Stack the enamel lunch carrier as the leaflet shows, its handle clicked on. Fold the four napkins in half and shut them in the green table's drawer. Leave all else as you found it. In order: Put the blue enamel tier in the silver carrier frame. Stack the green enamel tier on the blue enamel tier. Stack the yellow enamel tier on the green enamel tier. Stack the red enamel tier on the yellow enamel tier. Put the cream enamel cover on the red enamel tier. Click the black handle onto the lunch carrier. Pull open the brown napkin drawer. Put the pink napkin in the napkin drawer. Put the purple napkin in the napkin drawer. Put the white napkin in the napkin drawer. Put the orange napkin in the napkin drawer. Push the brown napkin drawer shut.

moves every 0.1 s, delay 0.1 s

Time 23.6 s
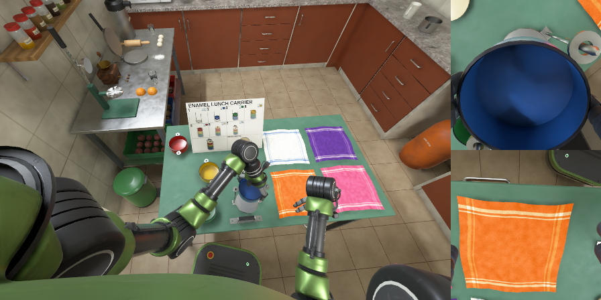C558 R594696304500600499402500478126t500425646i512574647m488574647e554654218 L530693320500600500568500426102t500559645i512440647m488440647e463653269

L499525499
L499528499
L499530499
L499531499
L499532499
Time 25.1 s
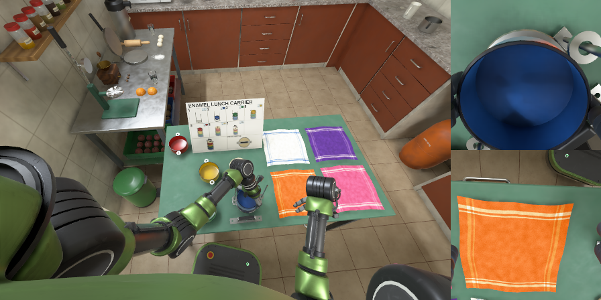C558 R594696304500600499402500478126t500425646i512574647m488574647e554654218 L530727320500600500568500426102t500559645i512440647m488440647e463653270

L499509498
L499506499
L499504499
hold
hold
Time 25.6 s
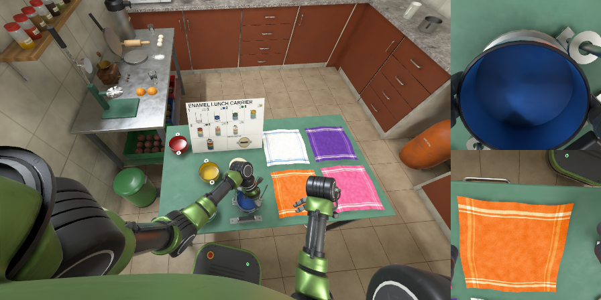C558 R594696304500600499402500478126t500425646i512574647m488574647e554654218 L530731320500600500568500426102t500559645i512440647m488440647e464652270

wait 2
L500500499t500480502i500515501m500516501
Lt500493501i500505501m500506501
Lt500501500i500499500m500499500
L499500499t500502500i500498500m500498500
Lt500503500i500497500m500497500
Lt500504500i500496500m500496500
Lt500511500i500492500m500492500
Lt500509500i500494500m500495500
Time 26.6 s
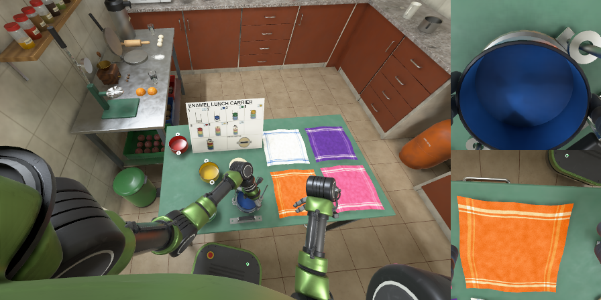C558 R594696304500600499402500478126t500425646i512574647m488574647e554654218 L530731320500600500568500426115t500566645i512434647m488433647e464652270

Lt500505500
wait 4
L499498499
L499494499
L499489499t500501500i500499500m500499500
L500481500
